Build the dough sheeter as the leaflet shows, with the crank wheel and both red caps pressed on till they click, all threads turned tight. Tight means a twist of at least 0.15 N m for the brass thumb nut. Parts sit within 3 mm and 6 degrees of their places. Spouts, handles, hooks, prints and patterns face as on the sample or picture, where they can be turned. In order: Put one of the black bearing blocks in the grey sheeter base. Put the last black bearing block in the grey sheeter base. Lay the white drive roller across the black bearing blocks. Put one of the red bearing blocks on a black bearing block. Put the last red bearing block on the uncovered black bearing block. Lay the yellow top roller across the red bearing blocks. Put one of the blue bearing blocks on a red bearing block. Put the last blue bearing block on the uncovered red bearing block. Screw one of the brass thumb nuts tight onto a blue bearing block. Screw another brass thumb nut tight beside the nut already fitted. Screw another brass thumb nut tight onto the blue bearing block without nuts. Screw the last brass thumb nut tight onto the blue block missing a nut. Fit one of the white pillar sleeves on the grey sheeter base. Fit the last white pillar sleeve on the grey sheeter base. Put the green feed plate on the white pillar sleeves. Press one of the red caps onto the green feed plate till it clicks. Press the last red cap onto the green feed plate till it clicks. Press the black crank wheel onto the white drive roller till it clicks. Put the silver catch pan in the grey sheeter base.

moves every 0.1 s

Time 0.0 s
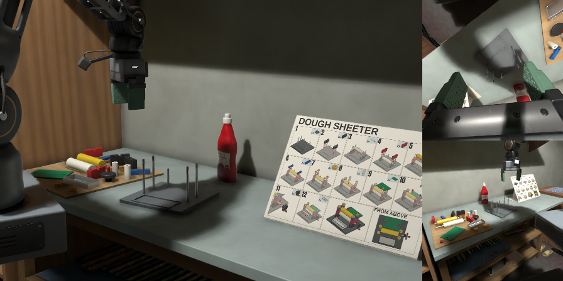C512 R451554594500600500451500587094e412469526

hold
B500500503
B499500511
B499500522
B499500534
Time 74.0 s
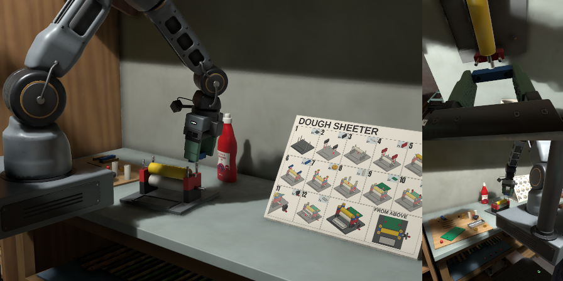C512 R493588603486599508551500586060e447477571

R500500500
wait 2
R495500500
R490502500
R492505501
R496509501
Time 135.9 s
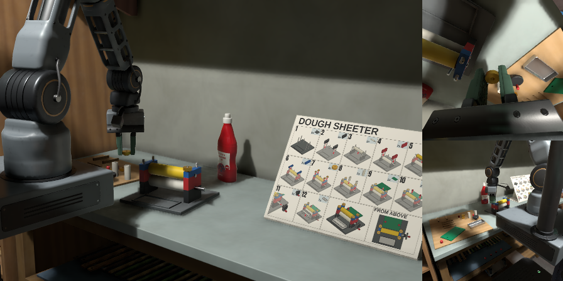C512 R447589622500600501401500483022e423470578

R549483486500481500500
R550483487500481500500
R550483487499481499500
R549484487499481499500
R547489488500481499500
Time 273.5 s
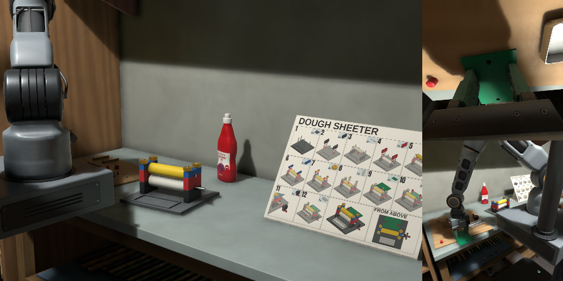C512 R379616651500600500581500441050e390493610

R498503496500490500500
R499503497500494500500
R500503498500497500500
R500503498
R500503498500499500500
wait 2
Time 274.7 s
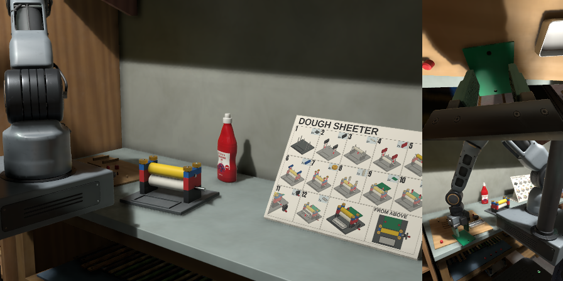C512 R377611649505600498588494454050e389489606

R495495494495487489469
R495497494495487489500
R495497494496486489500
R495498493497486488500
R494499494498486488500
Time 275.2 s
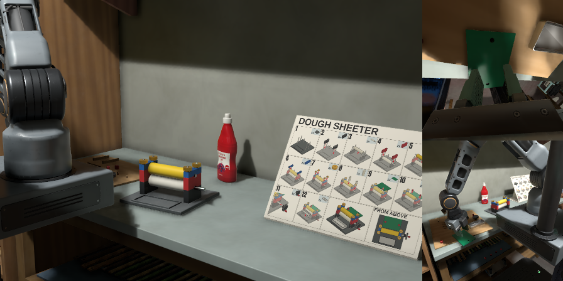C512 R375609646527596494594472479031e381491605

R494499494498486488500
R495499494499486488500
R495500495499486488500
R495499496500486488500
R494499496501487488500
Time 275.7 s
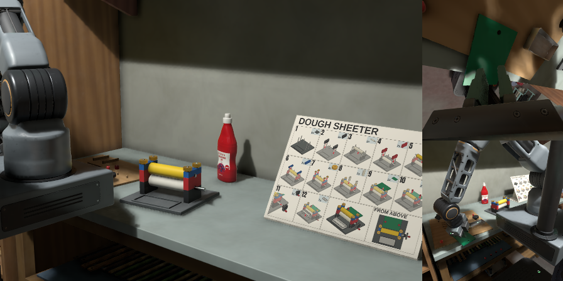C512 R372609643547588501588453502019e373494602

R494499495501487488500
R494499495502486488500
R494499495502486488500
R494499496503486488500
R493499497504486489500
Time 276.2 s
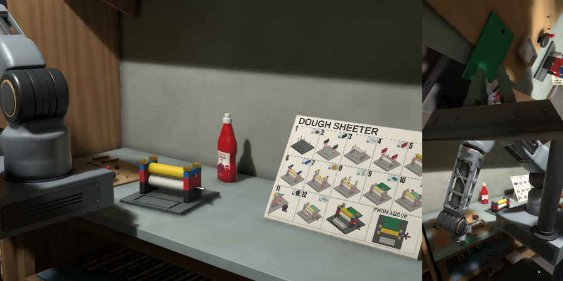C512 R368608640564574521570432522019e364497599

R493499496504486489500
R493500495505486489500
R493500496506486489500
R493499497506487490500
R493499496506487490500
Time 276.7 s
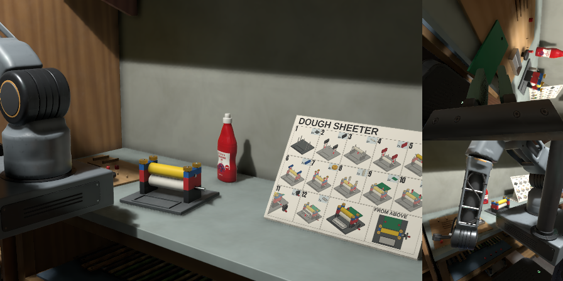C512 R364608638569557545548418530019e355501594

R492499496507486490500
R492500496508486491500
R492500497508486492500
R493501497507488492500
R493502497507490493500
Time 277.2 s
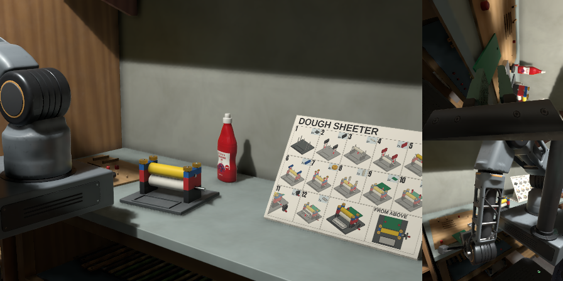C512 R360608637564539566527408528019e348507589

R495503498505493496500
R498503499503495498500
R500503500
R500502500
hold
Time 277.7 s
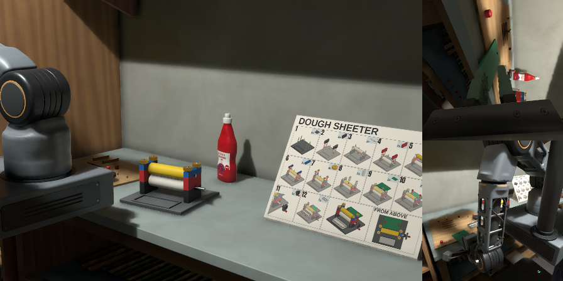C512 R358609636559531575520405524019e346511588

hold
R500502500502500498500
R500505500504501496500
R500509500508501494500
R500512500511500492500
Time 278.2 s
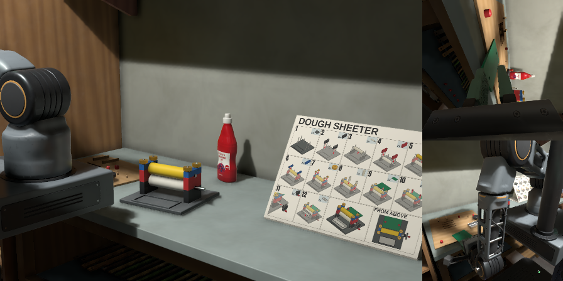C512 R358612636561520576513402516019e343516589

R501513500512500490500
R502513502511501490500
R505509507508501493500
R509505511505500496500
R509502511
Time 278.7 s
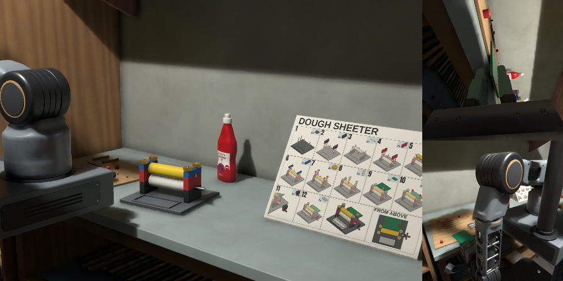C512 R361617639563500577500400500019e341532592

R507501509501500500481
R504500505
R503500502
hold
hold
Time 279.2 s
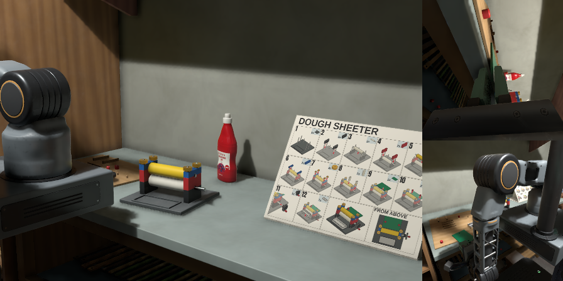C512 R363617641563500577500400500006e343533594

hold
hold
hold
hold
R500493500
R500483500
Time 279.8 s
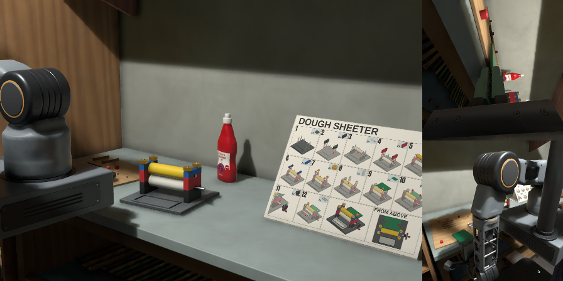C512 R363615641563500577501400500004e343532594

R500469500
R501458500
R507454501500502500500
R517457502500506500500
R532470503500512499500
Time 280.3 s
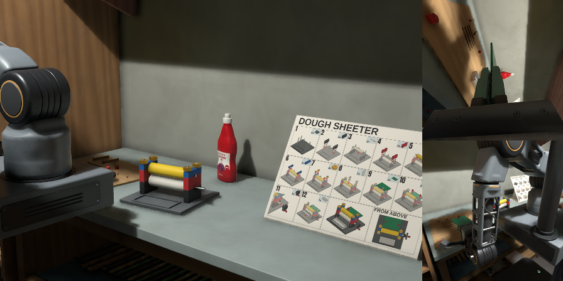C512 R368594642568501574501400501004e348511593

R544483503500516500500
R550492504499518500500
R551496504499519500500
R552497503500519500500
R552497503500518501500
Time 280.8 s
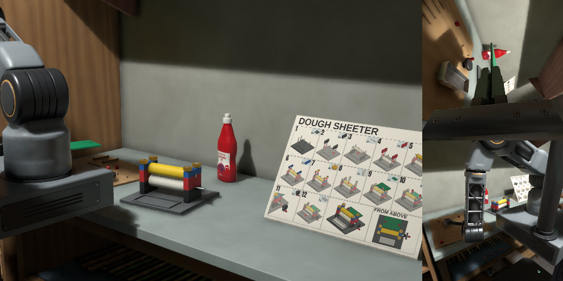C512 R395590644589502546502400501004e362506604

R551497503500519501500
R550497504499519501500
R550496504499519501500
R551496503500518501500
R550497503500518500500
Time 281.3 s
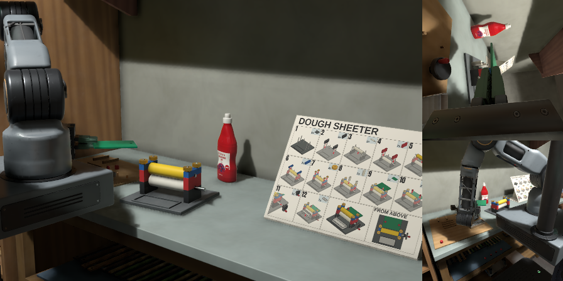C512 R423588646599505513504400501004e381504614

R550497504500519500500
R550497504500519501500
R549497503500518501500
R548497503500518501500
R549497504500518501500
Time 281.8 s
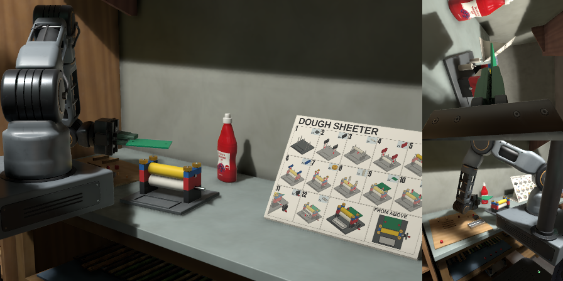C512 R451586647597506477506400499004e402506621

R549497504500518500500
R548497503500518500500
R546502500500518501500
R542509496500517501500
R531518491500514500500
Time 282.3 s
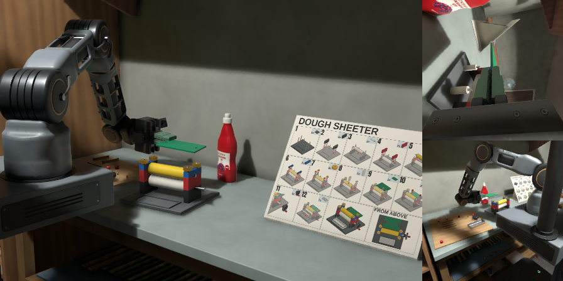C512 R475588647584507446507400497004e421515623

R520525486500511500500
R509522488500506500500
R502514492
R499506496
R500503498500500500500
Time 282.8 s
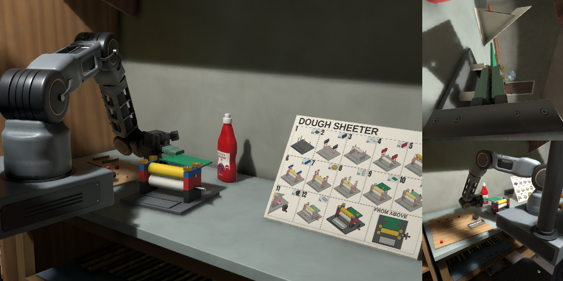C512 R479597642579508440507400496004e426523624

hold
hold
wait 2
R497500496
R494500492
R493501490
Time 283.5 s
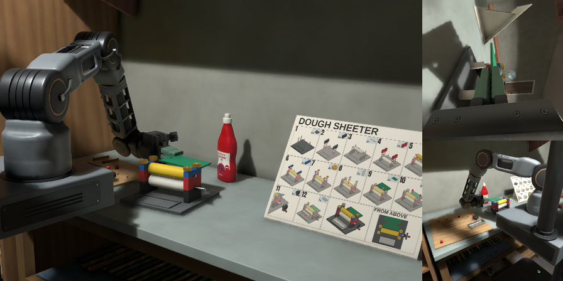C512 R478597640579508440507400496004e426522624

R493503489
R496507493
R499509497
R500510500
R500509500
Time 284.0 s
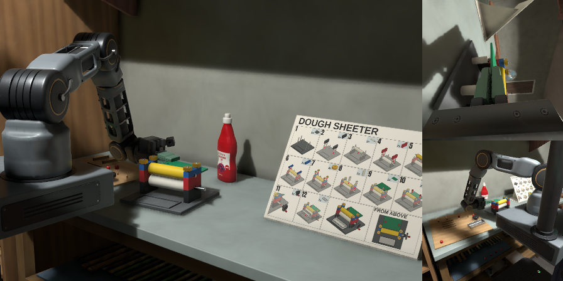C512 R476601637579508439507400496004e425524625

R500507500
R500506500
hold
R500501500
hold
hold
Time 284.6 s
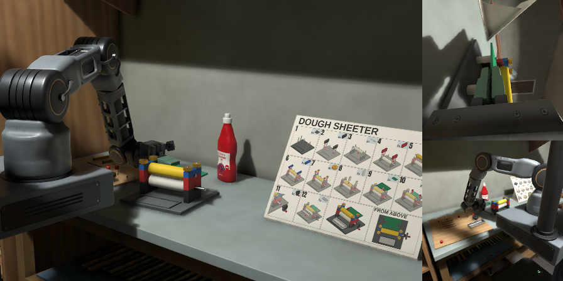C512 R476603637579508439507400496004e426526625

hold
R500500500500500500537
hold
hold
hold
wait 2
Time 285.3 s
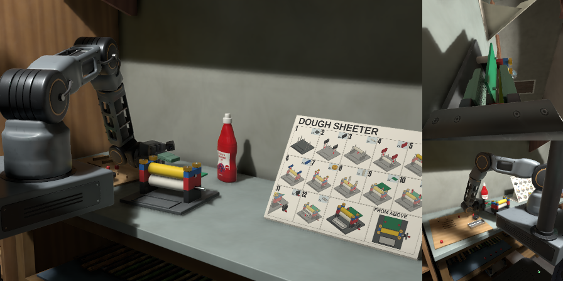C512 R476603637579508439507400496031e426526625

hold
hold
hold
hold
R494500505
R488499509
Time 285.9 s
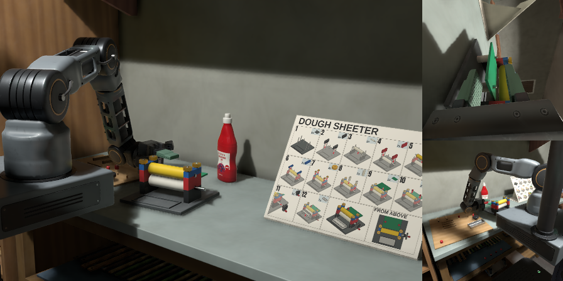C512 R474603639579508439507400496041e425526626

R485494512
R485490512501500501500
R488490510502501503500
R491492508504501505500
R489497510507501509500
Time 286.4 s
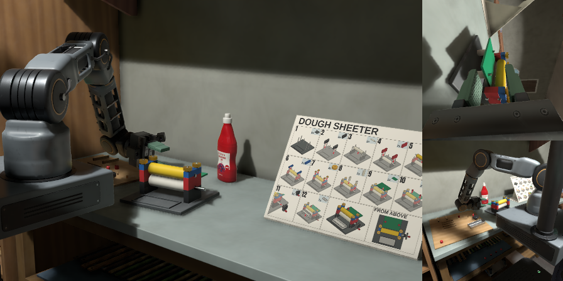C512 R467599644578515439512401491041e420523626

R485500513510501512489
R484502515511502514500
R483503516512502515500
R483504516513502515500
R482504516513502515500
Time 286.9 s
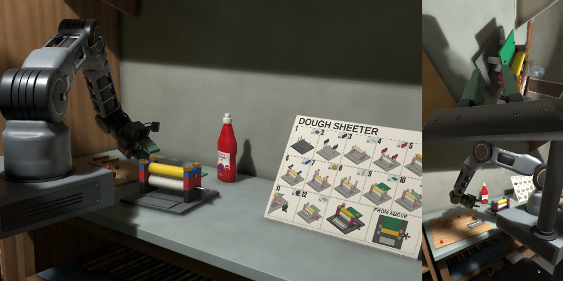C512 R458601653568548444537412470030e417515624

R482504517512502515500
R482504517512502514500
R482504517513502514500
R482504517513502515500
R482504517513502515500
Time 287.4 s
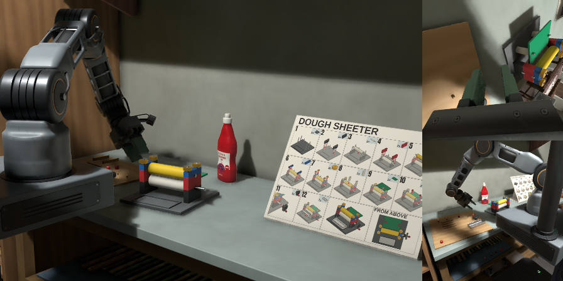C512 R448603662549576456557435450030e416508621

R482503517513502514500
R482503517513502514500
R481503518513502514500
R481503518513502514500
R481503518513502514500
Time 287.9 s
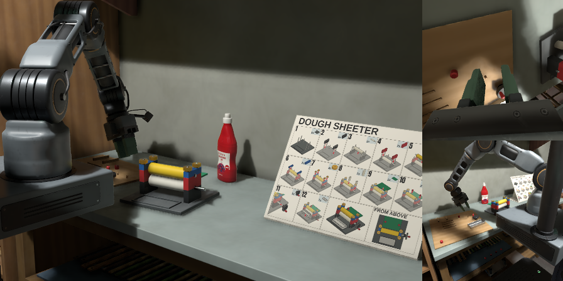C512 R438605672525594476568465435030e416504619

R482503517514502514500
R482503517514502514500
R483504516512501512500
R486506514510501510500
R490506509508501508500
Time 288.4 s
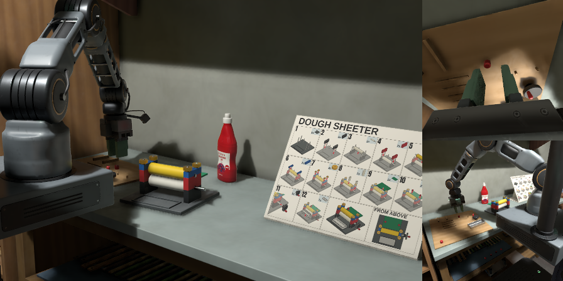C512 R430607680505600496570494429030e417502618

R495505505505501505500
R498504503
R499503501
hold
hold
hold
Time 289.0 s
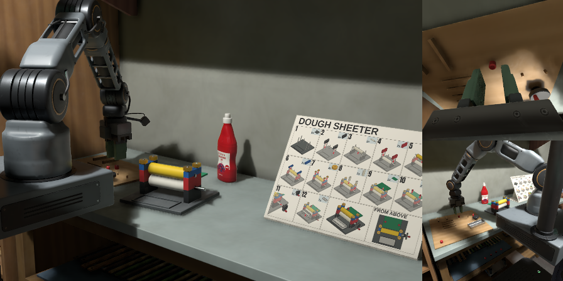C512 R428609681500600500570500429030e418502618

R500504500
R500509500
R500514500
R500516500
R500513500
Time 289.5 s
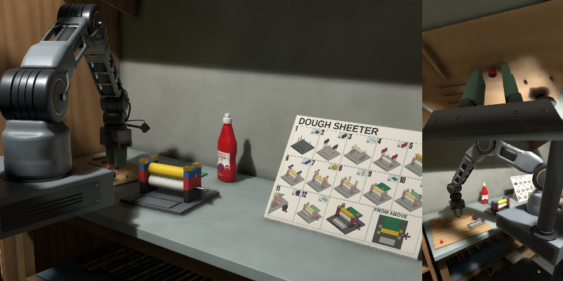C512 R428615681500600500570500429030e418506620

R500508500500500500470
R500504500
R500502500
hold
hold
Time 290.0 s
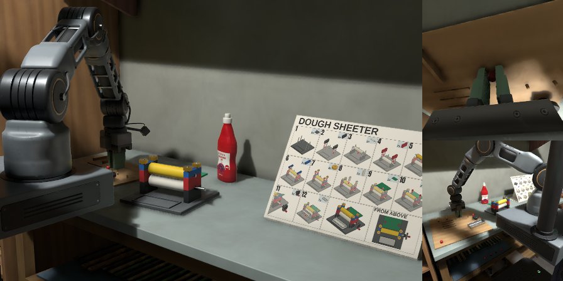C512 R428617681500600500570500429013e418507620

hold
hold
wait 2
R500493500
R502486498
R509480491500502500500
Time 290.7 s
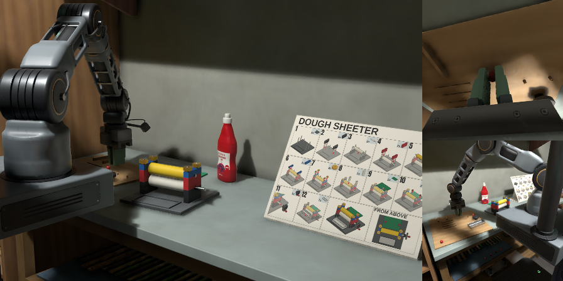C512 R429613681501600500570500428012e418505619

R517478482500504500500
R526481473500507500500
R533487466500509500500
R536492464499509500500
R537492463499509500500
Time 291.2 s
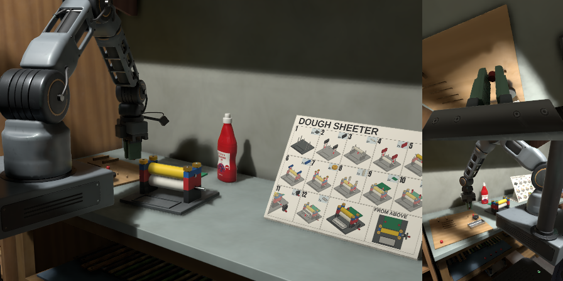C512 R445605664500600500559500419012e425493610

R536492463500509500500
R536492463500510500500
R536492463499510500500
R537492464499509500500
R536492464500509499500
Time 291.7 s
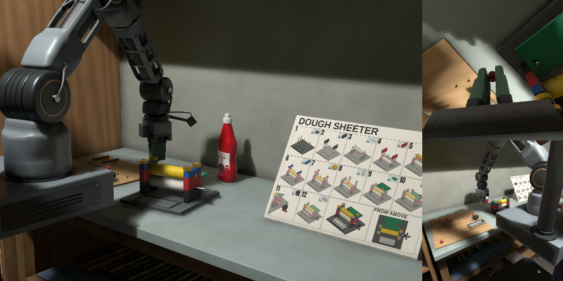C512 R465600644500600500543500410012e435485598

R536492463500509499500
R536492463499509500500
R536493464499509500500
R532496468500508500500
R527498473500507500500
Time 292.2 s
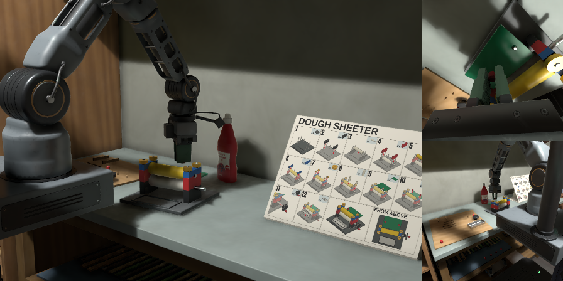C512 R482597627500600501529500404012e443482587

R517502483499505499500
R509504491
R503504497500501500500
R502502499
hold
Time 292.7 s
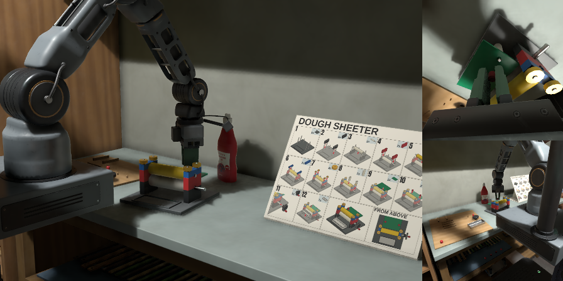C512 R487598621500600500525500403012e446482585

hold
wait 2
R504500497
R508501494
R510503494
R509504495
